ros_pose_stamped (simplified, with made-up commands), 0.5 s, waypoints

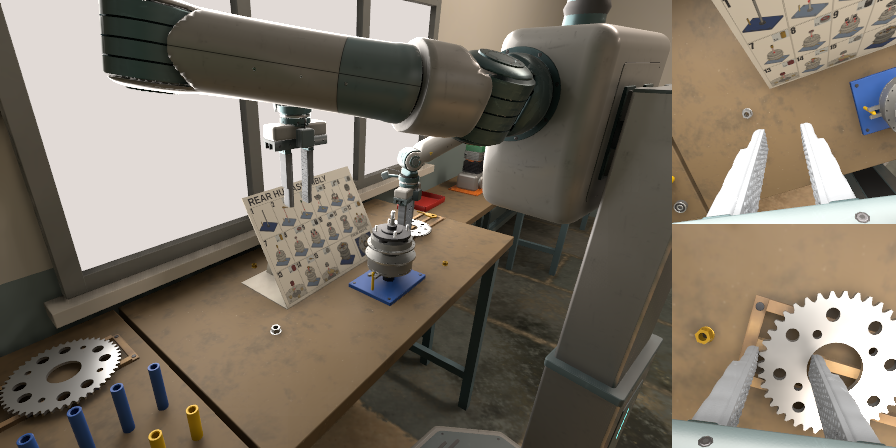R 570 -218 24, 0 0 -100, 32 -95 0, 54. L 438 317 298, 0 0 -100, -1 -100 0, 36. Base. Camera -228 752 579, 71 -58 -40, -63 -78 1
right_pose: {position: {x: 0.5699, y: -0.2176, z: 0.0238}, orientation: {x: -0.987, y: -0.161, z: 0.000, w: 0.002}}
right_gripper: {position: 0.0538}
left_pose: {position: {x: 0.4381, y: 0.3173, z: 0.2976}, orientation: {x: 1.000, y: -0.004, z: 0.002, w: 0.001}}
left_gripper: {position: 0.0356}
base: {forward: 0.0000, left: 0.0000, turn_left: 0.000}

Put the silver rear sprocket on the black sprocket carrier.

right_pose: {position: {x: 0.5623, y: -0.2041, z: 0.0544}, orientation: {x: -0.987, y: -0.161, z: 0.001, w: 0.002}}
right_gripper: {position: 0.0402}
left_pose: {position: {x: 0.4386, y: 0.3170, z: 0.2975}, orientation: {x: 1.000, y: -0.004, z: 0.002, w: 0.001}}
base: {forward: 0.0000, left: 0.0001, turn_left: 0.000}
